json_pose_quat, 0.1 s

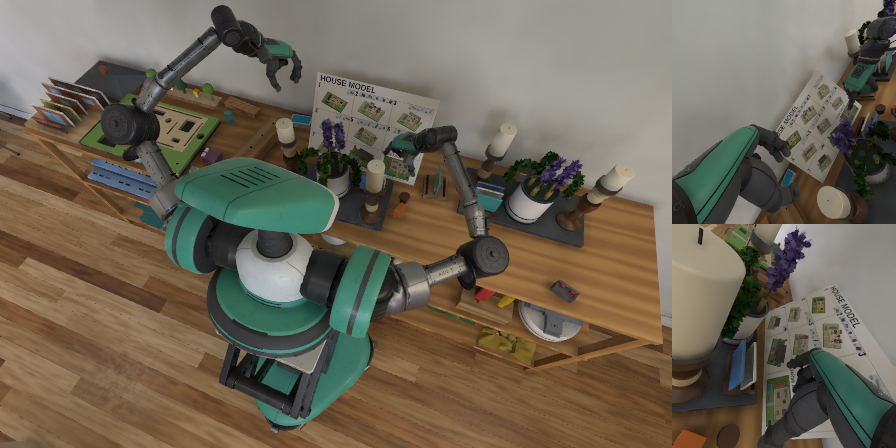R 564 -159 944, 3 0 -100, 43 90 1, 72, tips 15 -12 123, 15 106 124, 6 44 74, -10 40 66, -22 39 59. L 509 176 1200, 4 -1 -100, -89 46 -4, 38, tips 15 -21 124, 24 -73 125, 6 -74 125, -10 -40 66, -22 -39 59. Base. Camera -168 -256 1815, 45 20 -87, 37 -93 -2
{"right": {"position": [0.564, -0.159, 0.944], "rotation": [0.015, 0.222, 0.975, 0.002], "gripper": 0.072, "thumb": [0.015, -0.012, 0.123], "index": [0.015, 0.106, 0.124], "middle": [0.006, 0.044, 0.074], "ring": [-0.010, 0.040, 0.066], "little": [-0.022, 0.039, 0.059]}, "left": {"position": [0.509, 0.176, 1.200], "rotation": [0.014, -0.521, 0.853, -0.012], "gripper": 0.038, "thumb": [0.015, -0.021, 0.124], "index": [0.024, -0.073, 0.125], "middle": [0.006, -0.074, 0.125], "ring": [-0.010, -0.040, 0.066], "little": [-0.022, -0.039, 0.059]}, "base": [0.000, 0.000, 0.000]}

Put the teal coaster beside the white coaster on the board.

{"right": {"position": [0.574, -0.181, 0.947], "rotation": [0.028, 0.302, 0.953, -0.003], "thumb": [0.015, -0.013, 0.123], "little": [-0.022, 0.040, 0.059]}, "left": {"thumb": [0.015, -0.020, 0.124], "middle": [0.006, -0.073, 0.125], "ring": [-0.010, -0.041, 0.066], "little": [-0.021, -0.039, 0.059]}}
